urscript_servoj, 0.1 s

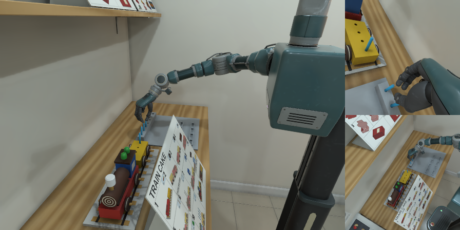R joints 73 47 -92 67 116 -40 -48, 649 -207 121, 3 7 -100, 62 78 7, 12, tips 15 33 124, 23 60 125, 6 61 126, -9 40 66, -21 39 60. Torso joints 801. Base. Camera 191 674 615, 29 -86 -43, -94 -33 3
servoj([1.2714, 0.8198, -1.5995, 1.1756, 2.0230, -0.7003, -0.8388])
rq_move(223)
set_thumb([0.015, 0.033, 0.124])
set_index([0.023, 0.060, 0.125])
set_middle([0.006, 0.061, 0.126])
set_ring([-0.009, 0.040, 0.066])
set_little([-0.021, 0.039, 0.060])
set_torso([0.801])
set_base([0.000, 0.000, 0.0000])

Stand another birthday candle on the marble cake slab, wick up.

servoj([1.2194, 0.7668, -1.4981, 0.9304, 2.1313, -0.8570, -1.1202])
rq_move(224)
set_middle([0.006, 0.060, 0.125])
set_ring([-0.010, 0.040, 0.066])
set_base([0.000, 0.000, 0.0004])
